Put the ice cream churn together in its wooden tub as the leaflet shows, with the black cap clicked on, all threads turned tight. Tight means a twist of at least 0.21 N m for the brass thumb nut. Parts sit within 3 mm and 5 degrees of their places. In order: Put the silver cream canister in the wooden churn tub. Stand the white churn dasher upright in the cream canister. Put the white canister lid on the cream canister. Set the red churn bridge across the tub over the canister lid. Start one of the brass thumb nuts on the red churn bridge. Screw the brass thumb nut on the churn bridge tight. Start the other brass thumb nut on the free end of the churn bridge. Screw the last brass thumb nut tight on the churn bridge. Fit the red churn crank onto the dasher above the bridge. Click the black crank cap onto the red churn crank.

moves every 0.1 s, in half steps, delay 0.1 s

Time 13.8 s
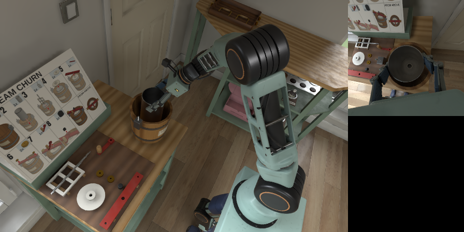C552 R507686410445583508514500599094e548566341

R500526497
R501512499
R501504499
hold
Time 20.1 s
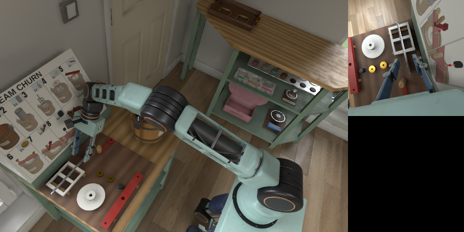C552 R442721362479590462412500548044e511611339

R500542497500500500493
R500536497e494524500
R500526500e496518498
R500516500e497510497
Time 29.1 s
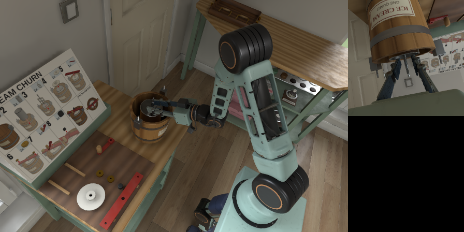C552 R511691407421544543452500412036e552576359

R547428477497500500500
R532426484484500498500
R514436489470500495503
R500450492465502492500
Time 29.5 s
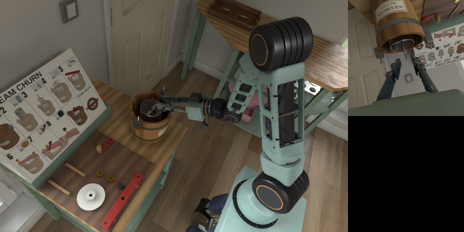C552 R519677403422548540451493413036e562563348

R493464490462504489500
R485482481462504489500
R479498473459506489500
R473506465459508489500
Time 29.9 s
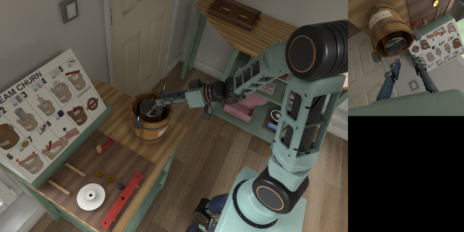C552 R517671399427563526448473419039e573554333

R468512461459508489503
R466518455458510488500
R466522455458512485504
R460524450458512485500
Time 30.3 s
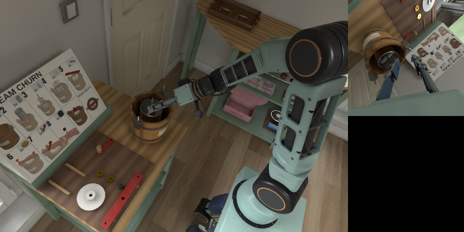C552 R511673392433573511441457432042e572553330

R456528445457514483500
R452532438455518482500
R448536434452520479504
R444540427452522476500
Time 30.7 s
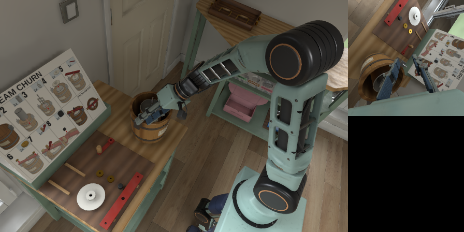C552 R500680378445583490427446459045e564555332

R440544422454524475500
R438546421457526475500
R437546422461528474504
R438548424464528474500e428542491
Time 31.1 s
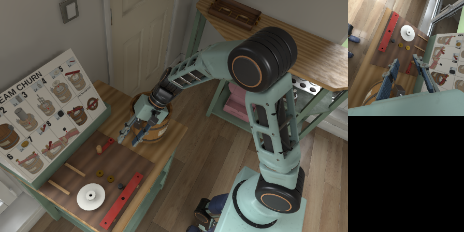C552 R486690361457585470412453492049e549563333

R438548421468530475500e430546487
R438550421471530475500e434548486
R440550425472530477504
R440554425475532477500
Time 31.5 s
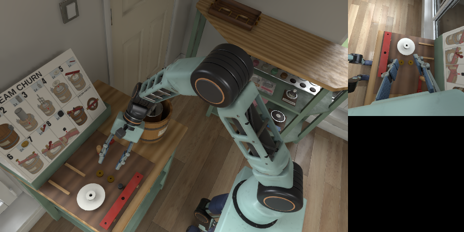C552 R472701344466584457406473521053e533573331

R441554429478534477500
R449552438482530478500
R459550451486528483500
R474540470492520488500
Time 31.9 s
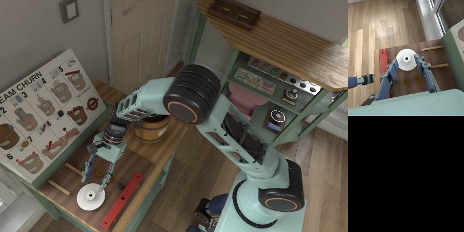C552 R460713330471582451411494545055e522584328

R489526486497512494503
R496514496499508499500
R499508499
hold
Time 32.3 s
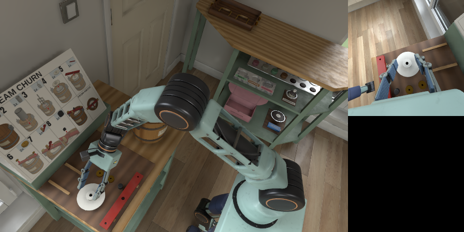C552 R458718326470582452415500553059e518589327

hold
hold
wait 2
R501520499500500500494
R500540497499500499490
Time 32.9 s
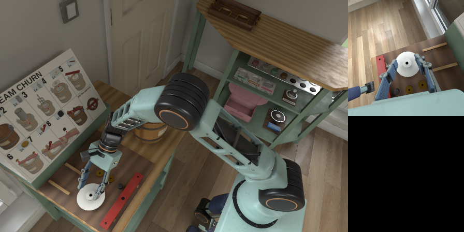C552 R458719326469582452415499553058e518589327

R499546496e480534502
R499538499
R501522499
R501508501
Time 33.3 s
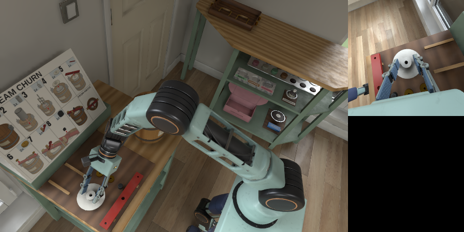C552 R458728326470582451415501553049e514596328

hold
R500500500503500500472
hold
R500500500500500500500
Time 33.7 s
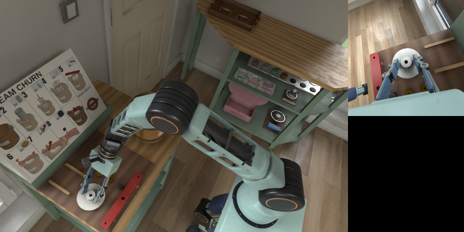C552 R458728326470582452415500553045e514596328

hold
hold
hold
hold
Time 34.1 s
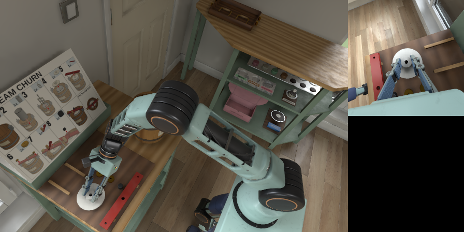C552 R458728326470582452415500553032e514596328

hold
R500478500
R501452501500504500500
R501426501500512500500
R501410501500522500500
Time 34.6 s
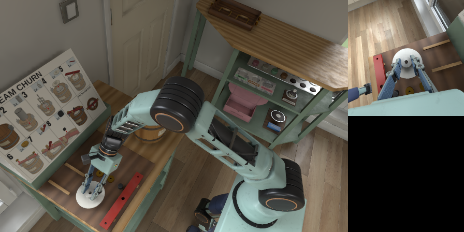C552 R458723326469582452416500554032e516592327

R512406516499530499500
R529412536499534499500
R543426553499534501500e562436493
R549438563500532500500
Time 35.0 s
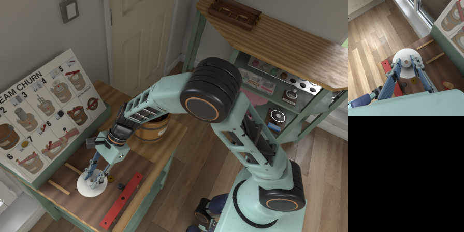C552 R461704330460582460429500570032e528575323

R554446568499530499500
R556450571499530499500
R558454572500532500500
R559456571500530500500
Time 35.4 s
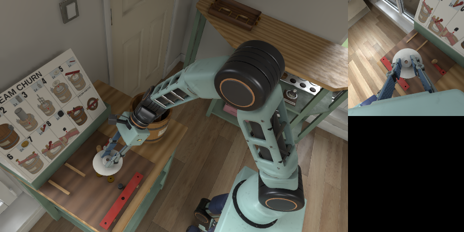C552 R474690346450582472451500587032e542564323

R559456574500530500500
R559458574500530497500
R560460575500530497500
R560462575500528500500
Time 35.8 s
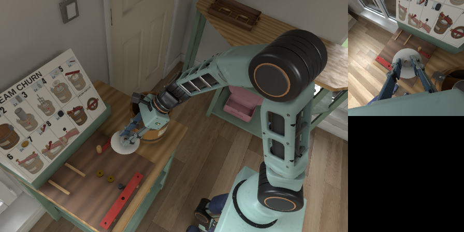C552 R488680362445582484472500596032e554557323

R562460576500530500500
R561462572500530500500
R552468563501526499500
R543474553501520499500
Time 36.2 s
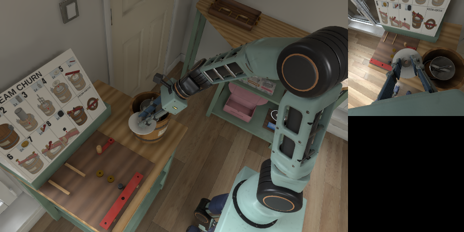C552 R501672378443582496494500600032e565553323

R529482539500514500500
R518488524500510500500
R508494512
R504496504
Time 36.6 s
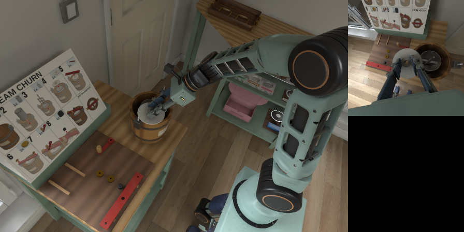C552 R507668385443582502504500600032e569551322

hold
R501500501
hold
hold
hold
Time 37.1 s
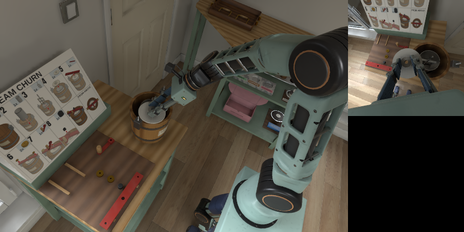C552 R508668386443582502504500600032e570551322

R499502523
R499502548e460516522
R498506574
R498506585
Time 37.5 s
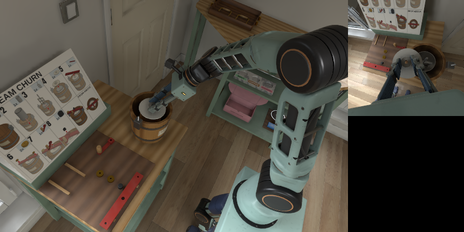C552 R508668393443582502504500600032e566553325

R500506578501502499500
R500506561
R501512538
R501520521
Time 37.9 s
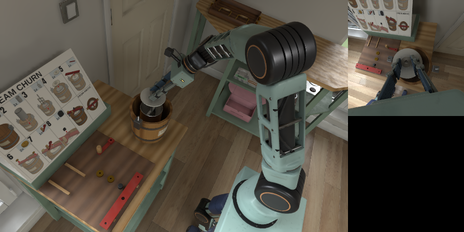C552 R508670408444583502504500600032e556560335

R500526508
R500528503
R500532500
R500536500
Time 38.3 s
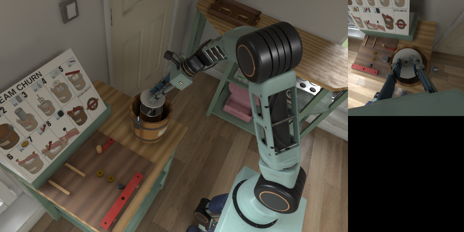C552 R508676410444583503504500600032e553563339

R500544500
R499546501
R500538500
R500526500
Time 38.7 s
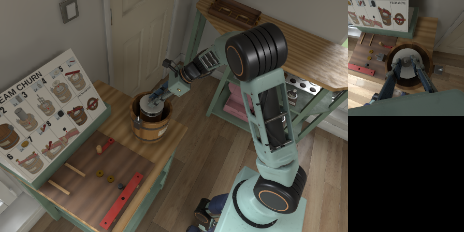C552 R508685410444583503505500600032e550566344

R501520499
R500518500
R500512500
hold
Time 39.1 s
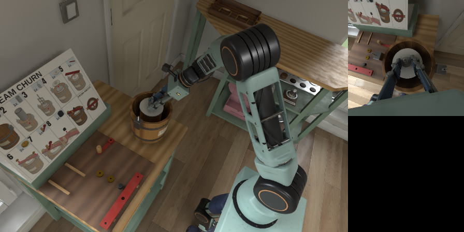C552 R508689410444583503505500600032e548569346

hold
R500502500500500500518
hold
hold
hold
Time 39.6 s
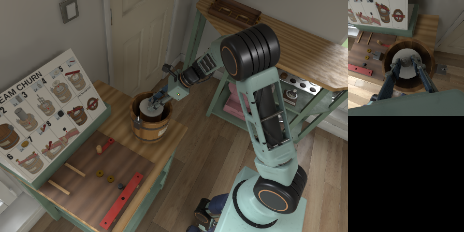C552 R508690410443582503505500600041e548569347

hold
R500502500
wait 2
R503480500
R506454500
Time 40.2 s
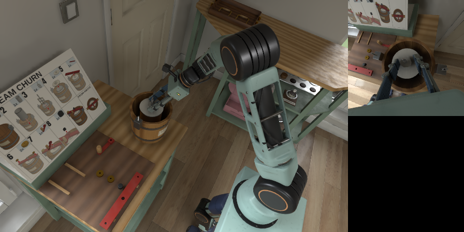C552 R508690410443582503505500600049e548569347

R513426499e526468464
R516412493500496500500e532462458
R504426469500484500500
R489456439500474500500
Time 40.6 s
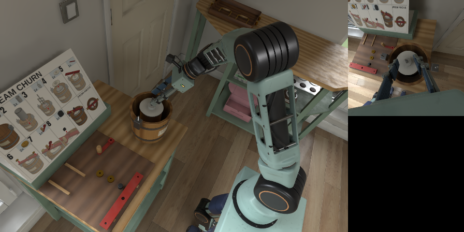C552 R510678410443582503504500600050e554562339

R477488415499472499500
R473504402499472499503
R473512396501470499500
R474516398501472499500
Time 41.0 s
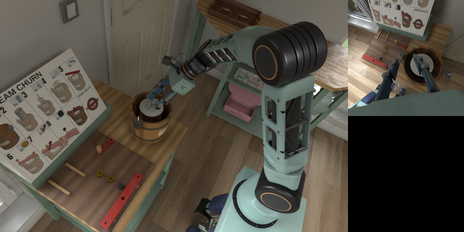C552 R506670392444583491484499599050e559557332

R471518397499474499500
R473518399499474499500
R474520398499472499500
R475522399500472500500
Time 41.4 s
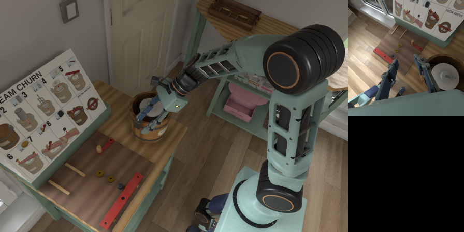C552 R500674373448583482466499594053e561555325

R473528402500472500500
R474534403499470499500
R475546407499470499500e459516489
R478554413500468500503e448522492
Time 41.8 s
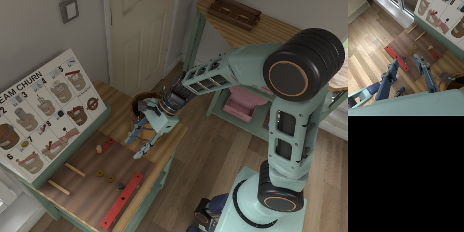C552 R494680348454584470445499583053e558555322

R479564420500468500500
R483576430500468500500
R487586446500468500500
R488590462500468500500
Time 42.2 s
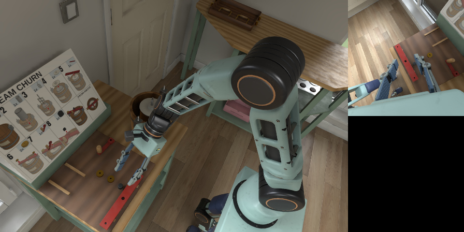C552 R489692332462584462428499570056e545561322

R495586477500474500500
R499574490501480499500
R500550497501486499500
R500530500500492500500
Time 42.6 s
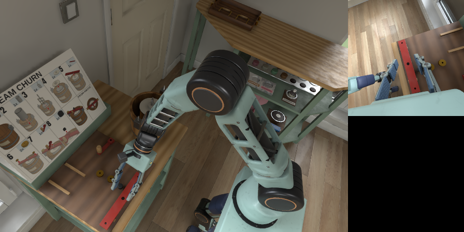C552 R488713325473584454414500551056e530574327

R501514501
R501506501
R500502500
hold
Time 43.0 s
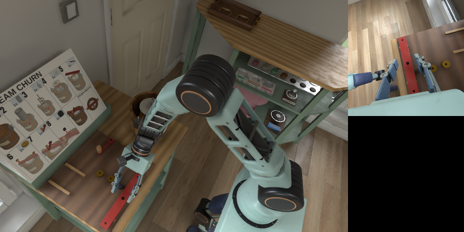C552 R488717325474584453412500548056e527578329

hold
hold
hold
R500516500500500500495
R500532500500500500491
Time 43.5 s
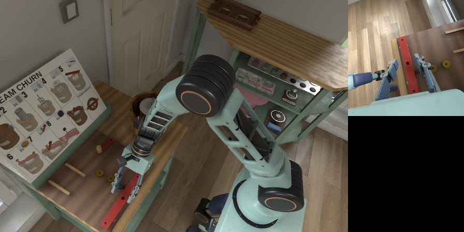C552 R488717325474584453412500548056e527578329

R500540500
R499536499501500501496
R500532500e483524502
R500526500
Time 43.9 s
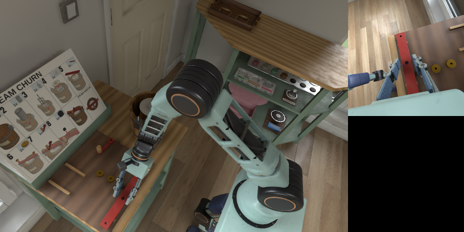C552 R487726325474584453412500548043e523584331

R500514500
hold
hold
R500500500500502500477
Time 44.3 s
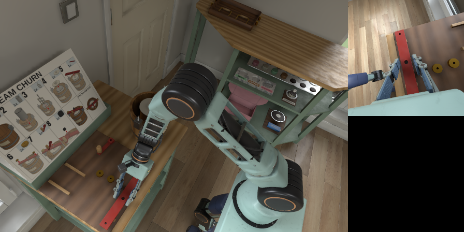C552 R488728325474584453412499548043e521586332

hold
hold
hold
hold
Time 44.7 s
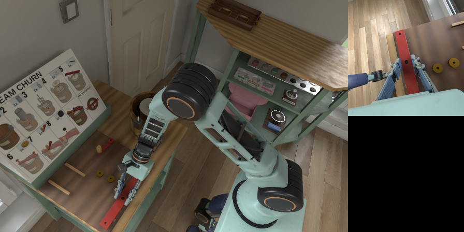C552 R488728325473584453413499549034e521586332

hold
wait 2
R500476500
R500450500500498500500
R503422500
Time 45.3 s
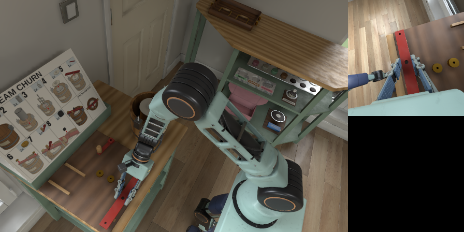C552 R488728325474584453413500549034e522585331

R503404500499496499500
R500396500499494499500
R500394500500492500500
R503394509500492500500
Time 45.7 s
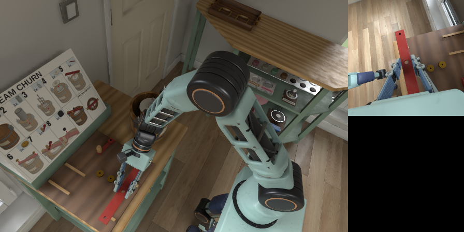C552 R488707325475585453411500546034e533571325

R505398523499494499500
R509408547497492500500
R513422568499492501500
R516440584499492501500e509496519
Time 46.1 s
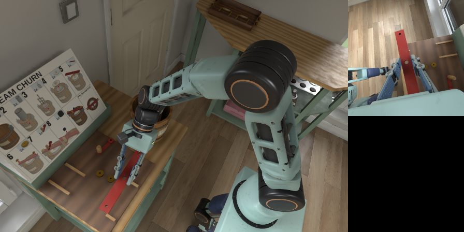C552 R489685330478585452409500541034e546561321

R518452591500492500500
R518464597500494500500
R520472602500494500500
R522478604500494500500
